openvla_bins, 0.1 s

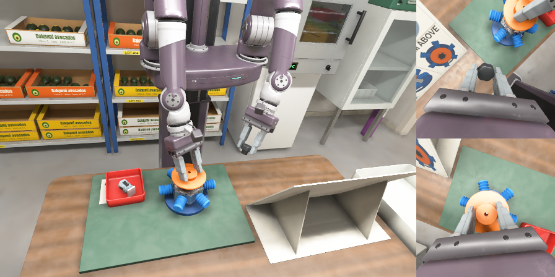R -51 99 737, 18 93 33, -71 36 -61, 47. L 125 27 803, -38 89 25, -76 -45 46, 36. Base. Camera 656, 12 -79 -60

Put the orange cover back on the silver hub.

128 130 129 128 128 128 100 128 128 128 128 128 128 1 128 128 128
